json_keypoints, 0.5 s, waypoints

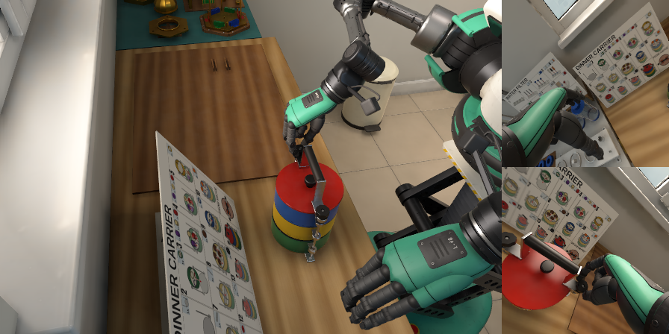R 507 -58 188, 0 2 -100, 100 -1 0, 2, tips 2 35 125, 29 59 126, 6 44 71, -10 40 63, -22 41 57. L 505 334 315, 0 0 -100, -100 0 0, 96, tips 15 12 123, 21 -106 124, 4 -106 125, -13 -107 122, -28 -104 102. Base. Camera 738 527 802, -14 -66 -74, -98 18 2
{"right": {"points": [506.8, -60.2, 307.9, 495.6, -58.2, 188.0, 517.4, -58.4, 187.9], "thumb": [1.5, 35.0, 124.5], "index": [29.2, 59.5, 125.6], "middle": [6.3, 44.0, 71.1], "ring": [-10.1, 40.3, 63.4], "little": [-21.8, 40.6, 56.8]}, "left": {"points": [504.8, 334.0, 435.4, 446.7, 333.9, 315.4, 562.7, 333.9, 315.3], "thumb": [15.1, 12.0, 123.1], "index": [21.1, -105.7, 124.2], "middle": [4.0, -106.2, 125.3], "ring": [-12.5, -106.9, 121.5], "little": [-28.1, -104.4, 102.2]}, "base": [0.0, 0.0, 0.000]}

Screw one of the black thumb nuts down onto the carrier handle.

{"right": {"points": [506.6, -60.7, 308.4, 496.2, -58.6, 188.4, 516.2, -58.9, 188.4], "thumb": [16.7, 38.8, 122.3], "index": [17.4, 55.6, 123.6], "middle": [6.3, 43.9, 70.2], "ring": [-10.1, 40.3, 63.1], "little": [-21.3, 40.6, 55.9]}, "left": {"points": [504.8, 334.0, 435.2, 446.7, 334.0, 315.2, 562.7, 334.0, 315.2]}, "base": [-0.1, 0.0, 0.000]}
